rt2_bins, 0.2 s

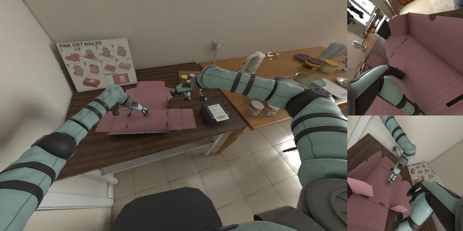R 567 -138 161, 14 8 -99, 48 86 14, 29, tips 13 11 90, 13 68 91, 5 37 63. L 609 102 23, 11 20 -97, -6 98 19, 81, tips 13 11 103, 18 -89 104, 3 -90 104. Base. Head -11 43. Camera 152 -16 579, 60 -14 -79, -19 -98 3

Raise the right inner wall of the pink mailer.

0 128 112 107 124 116 126 165 128 128 128 128 128 128 128 128 128 128 128 128 128 128 128 0 128 128 128 128 128 128 128 128 128 128 128 128 128 128
